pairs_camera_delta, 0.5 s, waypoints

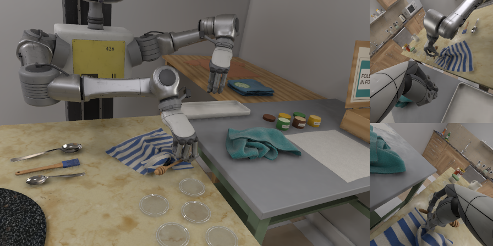R -10 107 806, -13 89 44, 57 43 -70, 0, tips 18 43 123, 25 59 124, 7 48 69, -11 45 61. L 98 -123 1001, -12 85 52, 11 -51 85, 0, tips 17 -44 133, 25 -54 135, 6 -55 135, -11 -55 131. Base. Camera 1245, 13 -89 -44

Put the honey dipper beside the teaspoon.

R: position x=-20 y=-17 z=-32 thumb thumb_x=+2 thumb_y=+15 thumb_z=-7 index index_x=-3 index_y=-12 index_z=-7 middle middle_x=+0 middle_y=+1 middle_z=-1 ring ring_x=+0 ring_y=+0 ring_z=-1 | L: position x=+0 y=+0 z=+0 thumb thumb_x=+0 thumb_y=-2 thumb_z=-1 index index_x=+0 index_y=-2 index_z=+0 middle middle_x=+0 middle_y=+0 middle_z=+0 ring ring_x=+0 ring_y=+0 ring_z=+0
